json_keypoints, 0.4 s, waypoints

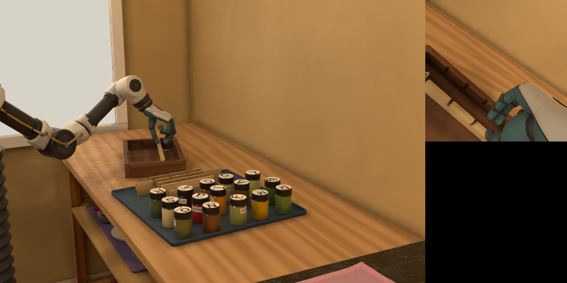R 651 -329 100, 0 1 -100, 80 -60 -1, 13, tips 15 33 124, 23 60 125, 6 60 125, -10 40 66, -21 39 60. Base. Camera -819 -1698 637, 76 59 -26, 61 -79 -1
{"arm": {"points": [651.0, -330.9, 219.6, 638.1, -319.5, 99.8, 664.2, -338.9, 99.5], "thumb": [15.0, 32.7, 124.1], "index": [23.5, 60.4, 125.3], "middle": [6.5, 60.0, 125.1], "ring": [-9.9, 40.0, 65.9], "little": [-20.9, 39.2, 59.7]}, "base": [0.0, 0.0, 0.000]}

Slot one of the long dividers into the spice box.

{"arm": {"points": [610.3, -372.5, 213.7, 597.9, -360.9, 93.8, 622.4, -383.1, 93.7], "thumb": [14.8, 32.7, 124.0], "index": [23.5, 60.5, 125.3], "middle": [5.7, 59.7, 125.2], "ring": [-10.8, 40.2, 66.1], "little": [-21.3, 39.2, 59.7]}}
